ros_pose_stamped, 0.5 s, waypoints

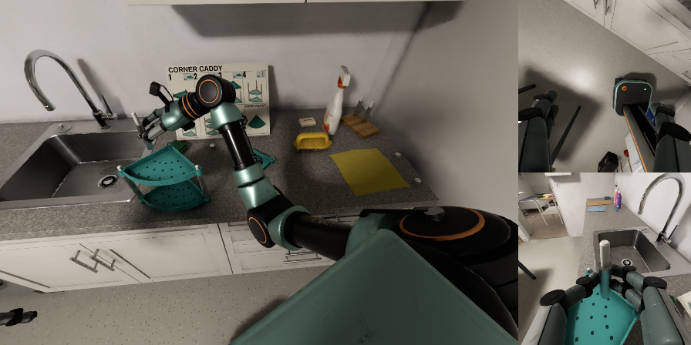R 657 -19 261, 48 74 -46, 84 -54 1, 10, tips 0 -14 145, 12 14 146, -12 13 146. L 380 353 159, 0 0 -100, 0 -100 0, 126, tips 0 75 145, 12 -74 147, -12 -74 147. Base. Head -32 48. Camera 121 -40 594, 57 -36 -74, -53 -85 0
right_pose: {position: {x: 0.6575, y: -0.0189, z: 0.2611}, orientation: {x: -0.749, y: -0.414, z: -0.456, w: 0.244}}
right_gripper: {position: 0.0102}
right_thumb: {thumb_x: 0.0000, thumb_y: -0.0137, thumb_z: 0.1446}
right_index: {index_x: 0.0115, index_y: 0.0142, index_z: 0.1463}
right_middle: {middle_x: -0.0115, middle_y: 0.0131, middle_z: 0.1461}
left_pose: {position: {x: 0.3800, y: 0.3525, z: 0.1592}, orientation: {x: 1.000, y: 0.000, z: -0.001, w: 0.000}}
left_gripper: {position: 0.1261}
left_thumb: {thumb_x: 0.0000, thumb_y: 0.0751, thumb_z: 0.1454}
left_index: {index_x: 0.0115, index_y: -0.0741, index_z: 0.1465}
left_middle: {middle_x: -0.0115, middle_y: -0.0741, middle_z: 0.1465}
base: {forward: 0.0000, left: 0.0000, turn_left: 0.000}
head: {pan: -0.558, tilt: 0.837}

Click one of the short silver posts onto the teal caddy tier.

right_pose: {position: {x: 0.6591, y: -0.0027, z: 0.2621}, orientation: {x: -0.732, y: -0.439, z: -0.450, w: 0.262}}
right_gripper: {position: 0.0000}
right_thumb: {thumb_x: 0.0000, thumb_y: 0.0122, thumb_z: 0.1306}
right_index: {index_x: 0.0115, index_y: -0.0088, index_z: 0.1354}
right_middle: {middle_x: -0.0115, middle_y: -0.0076, middle_z: 0.1361}
left_pose: {position: {x: 0.3801, y: 0.3524, z: 0.1592}, orientation: {x: 1.000, y: 0.000, z: -0.001, w: 0.000}}
base: {forward: -0.0001, left: 0.0001, turn_left: 0.000}
head: {pan: -0.556, tilt: 0.837}
